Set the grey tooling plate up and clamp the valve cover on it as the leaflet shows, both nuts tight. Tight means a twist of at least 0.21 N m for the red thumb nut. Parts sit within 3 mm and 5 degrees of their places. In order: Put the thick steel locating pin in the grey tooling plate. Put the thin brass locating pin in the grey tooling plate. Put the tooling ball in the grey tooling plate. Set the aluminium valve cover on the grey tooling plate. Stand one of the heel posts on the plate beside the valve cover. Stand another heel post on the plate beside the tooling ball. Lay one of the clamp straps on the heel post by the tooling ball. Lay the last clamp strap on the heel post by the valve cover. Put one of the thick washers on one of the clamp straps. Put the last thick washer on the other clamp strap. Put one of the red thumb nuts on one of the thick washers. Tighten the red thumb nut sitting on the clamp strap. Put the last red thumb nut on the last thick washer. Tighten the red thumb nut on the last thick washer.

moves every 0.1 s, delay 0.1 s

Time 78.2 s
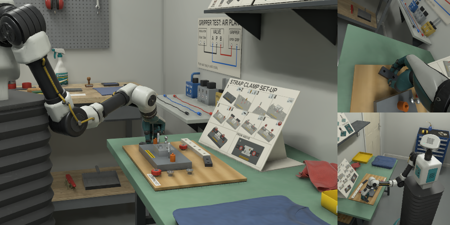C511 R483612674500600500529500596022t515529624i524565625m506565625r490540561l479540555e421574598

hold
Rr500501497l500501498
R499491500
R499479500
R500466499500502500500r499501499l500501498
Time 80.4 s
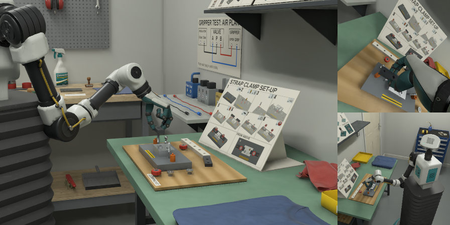C511 R492590649500600500595500531021t515529624i524565626m506565625r490542556l478541551e415577594

hold
R499500500
R499502500
R499504499
R499503499
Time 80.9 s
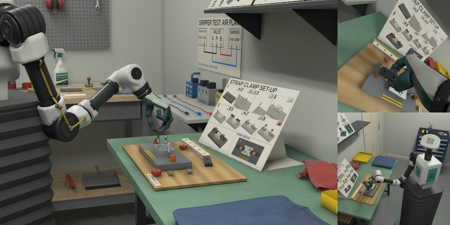C511 R492591649500600500595500531021t515529624i524565626m506565625r490542556l478541551e415577594

R498503500
R498502500
R499501500
R499499500
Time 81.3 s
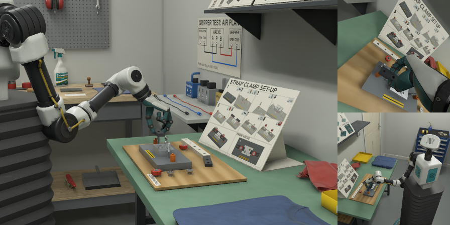C511 R492594649500600500595500531021t516529624i524565626m506565625r490542556l478541551e414577593

hold
hold
R499505500
R499512500
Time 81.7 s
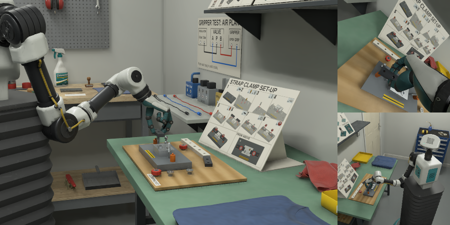C511 R492594649500600500595500531021t516529624i524565626m506565625r490542556l478541551e414577593

R498516500
R498514500t501512497i499493498m499493498
R499509500t500504499i500498499m500498499
Rt500499500i500501500m500501500
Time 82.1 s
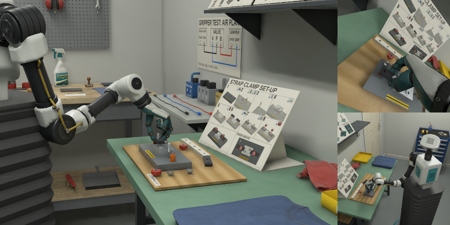C511 R492601649500600500595500531022t515528624i524565625m506565625r490542556l478541551e412578590

Rt500497500i500504500m500504500
Rt500496500i500505500m500506500
Rt500494500i500506500m500506500r500500503l500500503
Rr500499504l500499503
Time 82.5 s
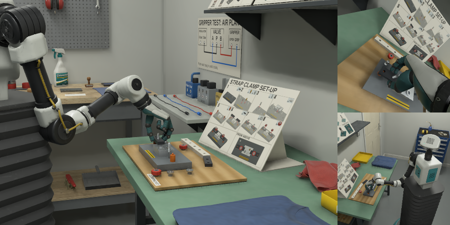C511 R492601649500600500595500531032t515524624i524570625m506571625r490542557l478541551e413578590

Rr500498507l501498506
Rt500499500l500499504
Rr500500504l500500503
Rr500500502l500500502
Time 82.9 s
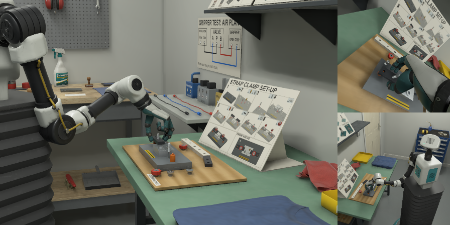C511 R492601649500600500595500531037t515521624i524573625m506573626r490541564l478540557e413578590

Rr500500502
hold
Rr500500501l501500501
R499491500t500499500m500501500r500500501
R499479500500501500500
R507471495500502499500
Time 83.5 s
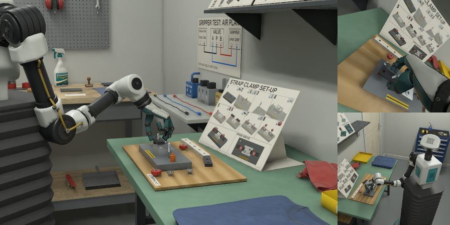C511 R492598649500600500595500530038t515521624i524573625m506573626r490540566l479540559e413578591

R519473487500504500500
R531482479500506500500
R540492474500508500500
R544500471499508500500
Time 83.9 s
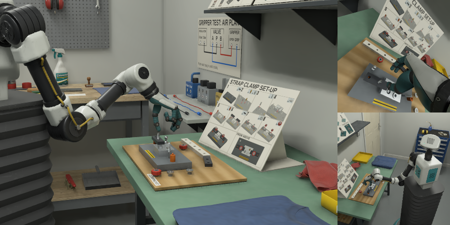C511 R501590643500600500597500524038t515520624i524573626m506574626r490540566l479540559e422576589

R546502471500509500500
R544502471500509499500
R544502471500509499500
R541504473500508499500
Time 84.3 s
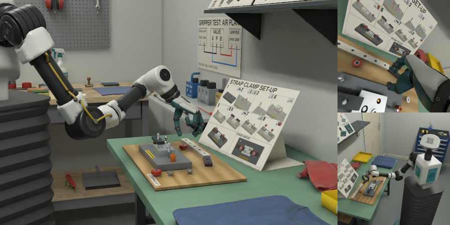C511 R520592630500600500599500512038t515520624i524573626m506574626r490540566l479540559e438572579

R537507475500507499500
R527514481500505500500
R516521489500503500500
R506525496500502499500
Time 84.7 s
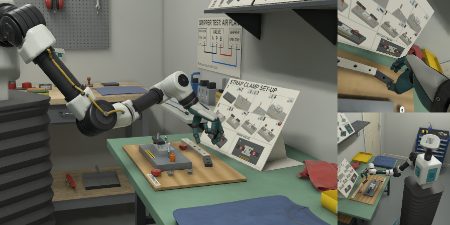C511 R535597621499600500600501503038t515520624i524573626m506574626r490540566l479540559e447567573

R500525499
R498518500
R498509500
R499503499
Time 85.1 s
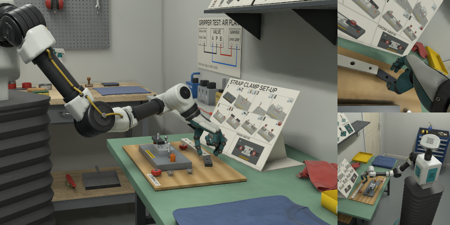C511 R536606621500600500600500502038t515520624i524573626m506574626r490540566l479540559e445568574

hold
hold
hold
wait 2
R498508500t500505500i500495500m500495500
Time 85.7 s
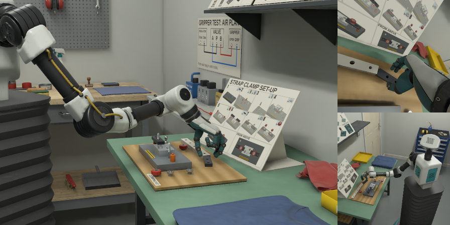C511 R536607621500600500600500502038t515520624i524573626m506574626r490540566l479540559e445568574

R497517500
R497514500i500494500m500494500
R498504501t500504500i500494500m500494500
Ri500494500m500494500
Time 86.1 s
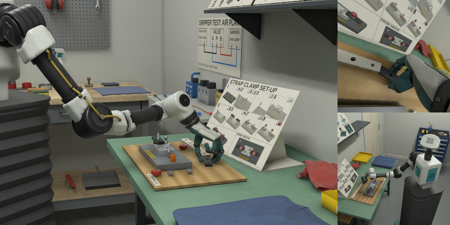C511 R535612621500600500600500502028t515525624i524567626m506568626r490540566l479540559e444569574

Rt500504500i500499500m500494500
Rt500501500i499498499m500498499
Rt500507498i499495498m500496498r500500499
Rt501513497i499492498m500494497r500500497l500500497
Rt501517495i499491497m499492496
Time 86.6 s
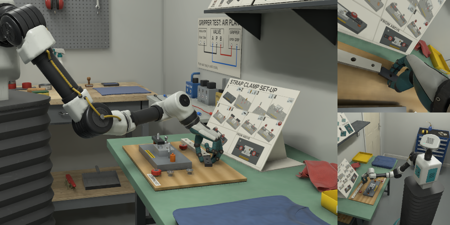C511 R535612621500600500600500502023t515527624i524564625m506564626r490540566l479540559e444569575

Ri499491498r500500497
Ri499490498m499491497r500500497l501501498
Rt501516495l501501498
Rr500500497l500501498
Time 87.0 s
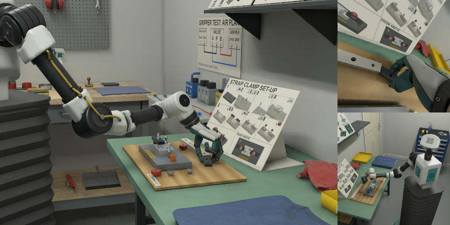C511 R535612621500600500600500502021t515528624i524564626m506564625r490540562l479540555e444569575

Ri498491497r500500497l500500498
R497491499
R495477499500499500500r500501497l500501498
R487466497500497500500
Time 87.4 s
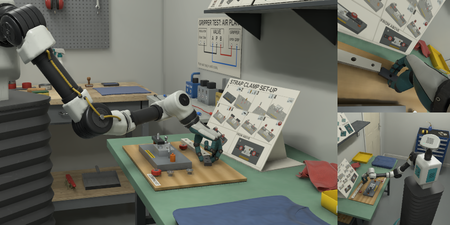C511 R535611621500600500600500502021t515527624i524563626m506563625r490540559l479540553e444569574

R473462494500493500500
R460464491500490500500
R453467489500488500500t502517495r499501499l500500499
R450469489500488501500
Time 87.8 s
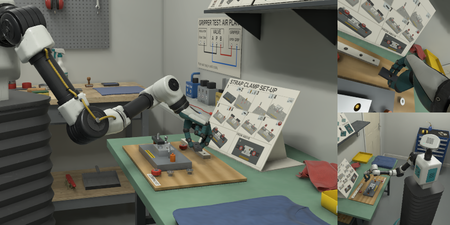C511 R523597618501600500599499512021t515527624i524563626m506563625r490541557l478542552e442570564

R450471489500488501500
R457480491500489501500
R469495494500492501500
R483504497500495501500
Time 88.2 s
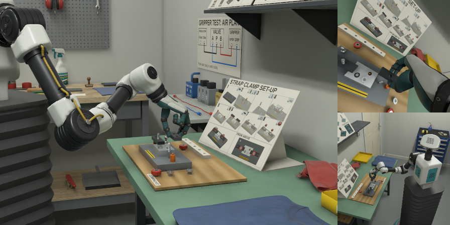C511 R505588613501600500596499528021t515527624i524563626m506563625r490542556l478542551e438569547

R493505500
R498502501
R499501501
hold
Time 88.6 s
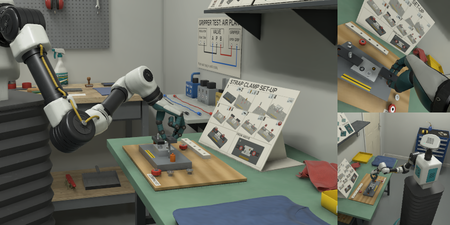C511 R502590613500600500595500531021t515527624i524563626m506563625r490542556l478542551e436569543

hold
R499498501
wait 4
R499498502
hold
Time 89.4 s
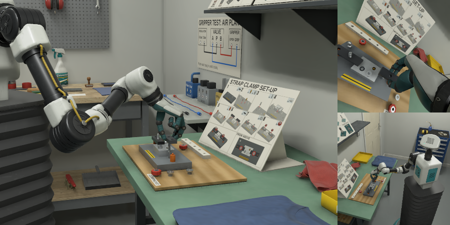C511 R502591613500600500595500530021t515527624i524563626m506563625r490542556l478542551e436569543

hold
hold
R500500502500501500500
R501502503
R500503503500501500500
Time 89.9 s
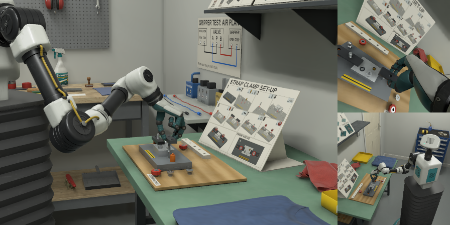C511 R503591614500600500595500530021t515527624i524563626m506563625r490542556l478542551e435570545

R500503501
R499503501t501517495m500492497r500501499
R499503500
hold
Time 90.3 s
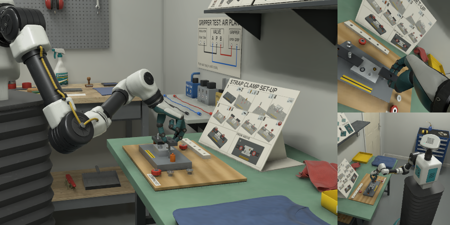C511 R503593614500600500596500529021t515527624i524563626m506563625r490542556l478542551e434571545

hold
hold
R499505501
R499512501
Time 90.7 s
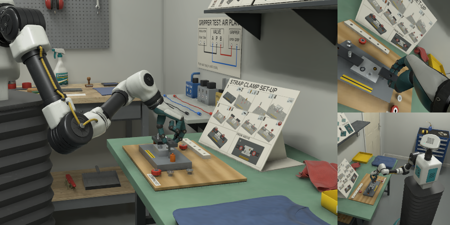C511 R503594614500600500596500529021t515527624i524563626m506563626r490543556l478542551e433571545

R499517501
R499515501t501513497i499493498m500494498
R498509500t500504499i500498499m500498499
R499502500t500499500i500501500m500501500
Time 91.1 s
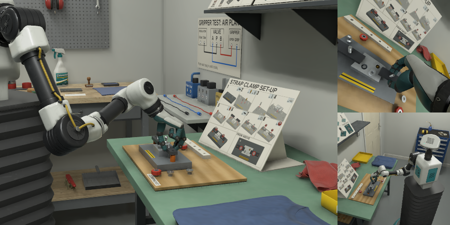C511 R503601614499600500596500529022t515527624i524563626m506564626r490543556l478542551e430573546

Rt500497500i500503500m500503500
Rt500495500i500505500m500505500
Rt500493500i500509500m500509500r500499504l500499504
Rt500496500i500507500m500506500r500499503l500499503
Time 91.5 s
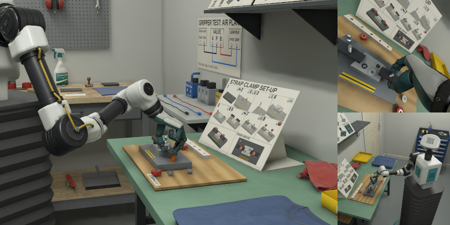C511 R503601614500600500596500529030t515523624i524567625m506568626r490543556l478542551e430573546

Rt500499500i500504500r500498507l501498506
Rr500499504l500499503
Rt500501500l500500503
Ri500499500r500500502l500500502
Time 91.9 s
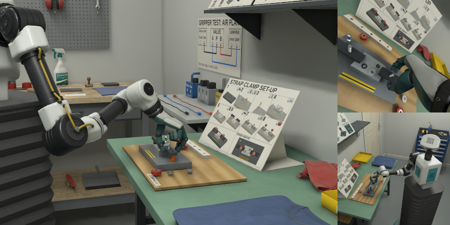C511 R503601614500600500596500529038t515521624i524573626m506573626r490541562l478540557e430573546

Rr500500502
Rr500500502
Rr500500502l501500501
R499490501499501500500t500501500m500499500
R499476500499502500500l501500501
R499472491500510499500
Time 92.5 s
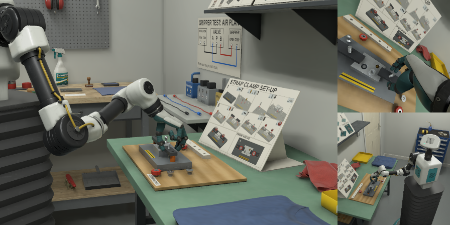C511 R503599614500600500596500528036t515521624i524572625m506572626r490541565l479540559e430573546

R499484477500525500500
R499499466500538500500
R500510462500543500500
R499516460499545500500
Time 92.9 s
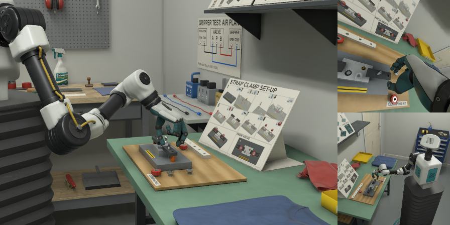C511 R503594604500600500600500490036t515522624i524572625m506572626r490541566l479539559e432572545

R499518460499545500500
R499519467499538500500
R500522477499526500500
R500519489499514500500
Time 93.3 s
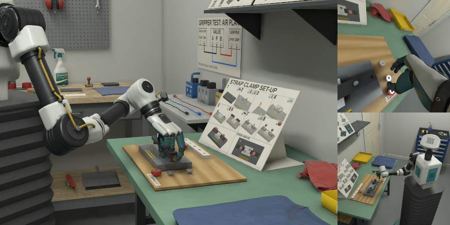C511 R503602589500600500579500438036t515522624i524572625m506572626r490541566l479539559e431573545

R499512496
R499504500
hold
hold
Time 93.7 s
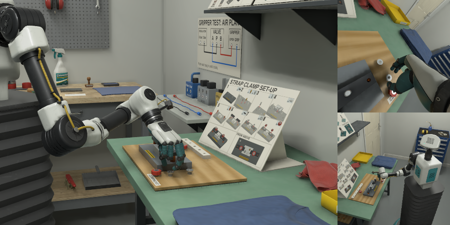C511 R503607587500600500574499432036t515522624i524572625m506572626r490541566l479539559e429573546

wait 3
R499508501t500504500i500495500m500495500
R499516501m500494500
R498514500i500494500m500494500
R499504500t500504501i500494500m500494500
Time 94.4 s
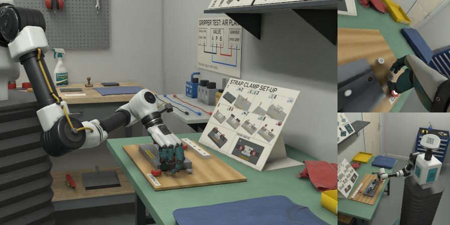C511 R503610587500600499574500433029t515524624i524568626m506568626r490541566l479539559e428574547

Ri500494500m500494500
Rt500504500i500494500m500494500
Rt500506500i500494500m500494500
Rt500502499i500494499m500499499
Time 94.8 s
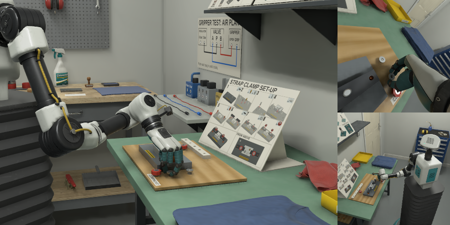C511 R503612587500600499574500433019t515528625i524561626m506561626r490541566l479539559e427574547

Rt500504499i500498499m500497498
Rt501509497i499497498m500495497r500500498l500500499
Rr500500497l500500497
Rt501508498
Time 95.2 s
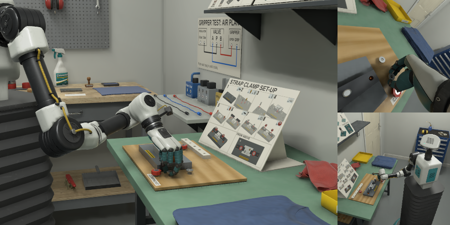C511 R503612587500600499574500433016t515529624i524560625m506560625r490541565l479540559e427574547

Rm500496499r500500497
Rr500500497l501501498
Rl501501498
Rm499495498r500501497l500501498
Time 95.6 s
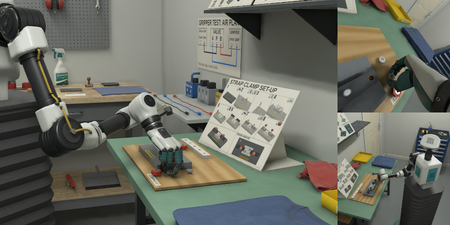C511 R503612587500600499574500433016t515529624i524560625m507560626r490540561l479540555e427574547

Rl500500498
R500491502r500501498l500500498
R500479502501499500500t501508498i499496499r500501498
R499468509501492500500l500501499
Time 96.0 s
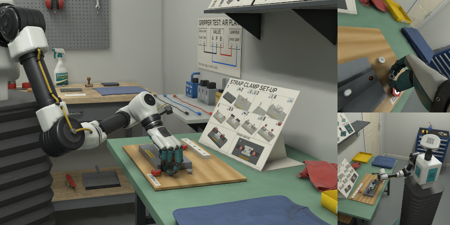C511 R503610587500600500574500433016t515529624i524560625m506560626r490541558l479541553e428574547

R498465521500482500500
R498467533499472500500l500501499
R498471541500465500500
R497476545500461500500t500509498m500495498r500501499
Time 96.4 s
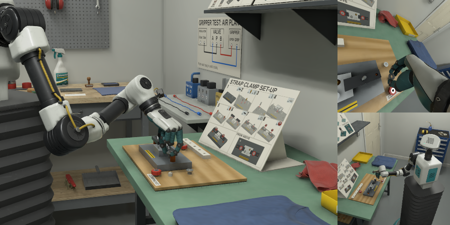C511 R502595598500600500593500463016t515530624i524560625m506560626r490542557l478542552e430574549

R498477546500460500500
R498485538500466500500l500500499
R498499526501477500500
R498507514501488500500
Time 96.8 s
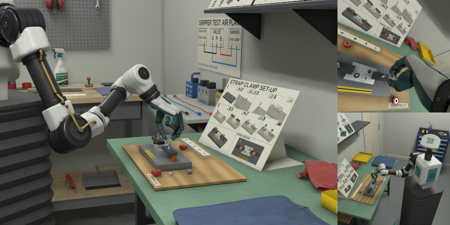C511 R502590613500600499600500506016t515530624i524560625m506560626r490543557l478542551e431575554

R499507506500495500500
R499503502
hold
hold
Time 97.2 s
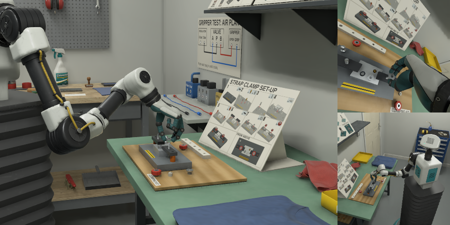C511 R502592615500600499599500514016t515530624i524560625m506560626r490543556l478542551e430575555

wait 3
R500501500
R500502500
R500503500
R500504501
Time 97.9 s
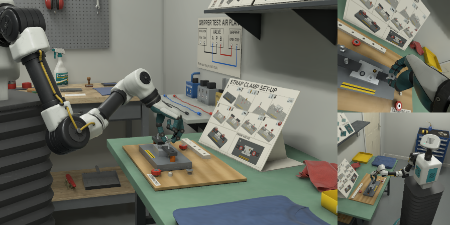C511 R502593615500600500599500513016t515530624i524560625m506560626r490543556l478542551e430575554

R499504501
R499504500
hold
hold
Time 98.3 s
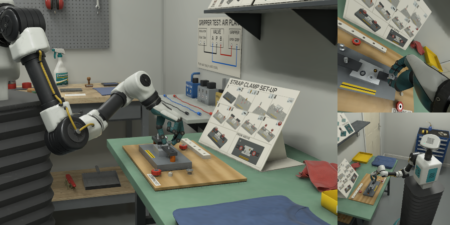C511 R502595615500600500599500513016t515530624i524560625m506560626r490543556l478542551e429576554

hold
R499504501
R499510501t501507498m500496498r500500499
R498508501t500502500i500499500m500499500r500500499
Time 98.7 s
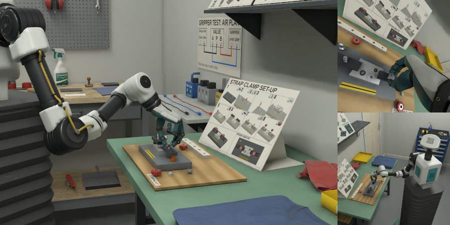C511 R502597615500600500599500513016t515530624i524560625m506560626r490543556l478542551e429576554

Rt500499500i500501500m500501500r500500501
Rt500497500i500504500m500504500r500500501
Rt500495500i500505500m500506500
Rt500493500i500509500m500511500r500500503l501499504
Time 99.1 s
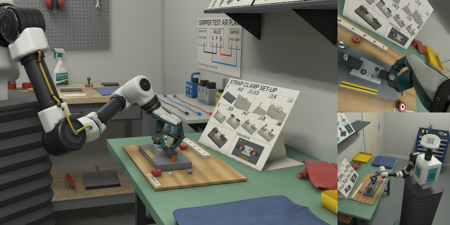C511 R502598615500600500599500513022t515526625i524563625m506563625r490543557l478542551e427576554

Rt500497500i500507500m500511500r500498506l500499503
Ri500504500r500499504l501498506
Rm500501500r499500503l500499503
Rm500498500r500500502l500500503
